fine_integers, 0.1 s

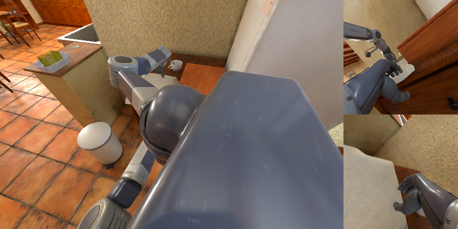R 335 -816 39, -14 -23 -96, 72 -69 7, 36, tips 15 22 124, 21 73 126, 4 72 125, -12 73 122, -28 75 109. L 204 -539 3, 10 -59 -80, -14 79 -60, 60, tips 15 -9 124, 21 -83 125, 4 -84 125, -13 -85 121, -28 -87 109. Camera 54 -78 536, 17 -62 -76, -96 -27 0
33498,-81571,3872,27311,11421,-3250,3609,1461,2158,12436,2106,7299,12575,384,7235,12519,-1230,7321,12196,-2756,7475,10939,20424,-53877,313,-2603,29185,-9772,5965,1540,-901,12422,2134,-8345,12532,410,-8388,12546,-1281,-8497,12144,-2778,-8651,10934

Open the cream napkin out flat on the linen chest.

30674,-80942,3284,26424,11992,-3730,3624,1471,2138,12438,2109,7279,12577,386,7214,12565,-1233,7310,12196,-2726,7513,10964,20183,-53907,1012,-2590,29193,-9759,5956,1511,-856,12394,2159,-8348,12530,410,-8436,12548,-1284,-8501,12141,-2836,-8625,10951
